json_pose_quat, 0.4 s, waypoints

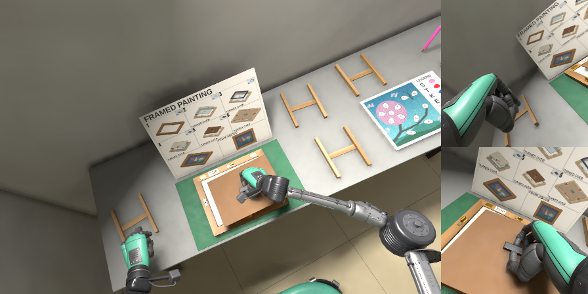R 626 -28 54, -9 31 -95, 100 1 -9, 4, tips 18 33 106, 18 59 108, 6 45 62, -10 43 56, -22 42 51. L 594 317 145, 44 -4 -89, -89 2 -45, 0, tips 21 -44 80, 18 -46 124, 6 -44 74, -10 -40 67, -22 -38 60. Base. Camera 380 14 1009, 42 -2 -91, -37 -92 -15
{"right": {"position": [0.626, -0.028, 0.054], "rotation": [0.143, -0.700, -0.695, -0.076], "gripper": 0.004, "thumb": [0.018, 0.033, 0.106], "index": [0.018, 0.059, 0.108], "middle": [0.006, 0.045, 0.062], "ring": [-0.010, 0.043, 0.056], "little": [-0.022, 0.042, 0.051]}, "left": {"position": [0.594, 0.317, 0.145], "rotation": [0.150, -0.677, 0.699, -0.173], "gripper": 0.000, "thumb": [0.021, -0.044, 0.080], "index": [0.018, -0.046, 0.124], "middle": [0.006, -0.044, 0.074], "ring": [-0.010, -0.040, 0.067], "little": [-0.022, -0.038, 0.060]}, "base": [0.000, 0.000, 0.000]}

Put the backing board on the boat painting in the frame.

{"right": {"position": [0.636, -0.005, 0.042], "rotation": [0.142, -0.703, -0.695, -0.058], "gripper": 0.000, "thumb": [0.018, 0.041, 0.102], "index": [0.020, 0.049, 0.102], "ring": [-0.011, 0.042, 0.056], "little": [-0.022, 0.041, 0.051]}, "left": {"position": [0.614, 0.247, 0.114], "rotation": [0.107, -0.614, 0.760, -0.183], "index": [0.017, -0.048, 0.124], "middle": [0.006, -0.043, 0.074], "ring": [-0.010, -0.040, 0.066]}}
